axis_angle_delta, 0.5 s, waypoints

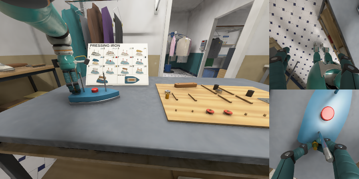R 614 -205 55, 0 -4 -100, -91 40 -2, 10, tips 0 -14 145, 12 14 146, -12 14 146. L 338 155 308, 0 0 -100, 0 -100 0, 126, tips 0 75 145, 12 -74 147, -12 -74 147. Base. Head -52 23. Camera 165 -73 212, 57 -72 -39, -78 -62 0

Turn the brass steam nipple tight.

right position: -0.1 0.0 0.0; rotation: 0.01 -0.04 -1.00 60.7; gripper: 0.0; thumb: 0.0 0.9 -0.3; index: 0.0 -0.7 -0.2; middle: 0.0 -0.6 -0.2
left position: 0.0 0.0 -0.1; rotation: 0.97 -0.22 0.14 0.3
base: 0.0 0.0 0.0
head: 0.1 0.0
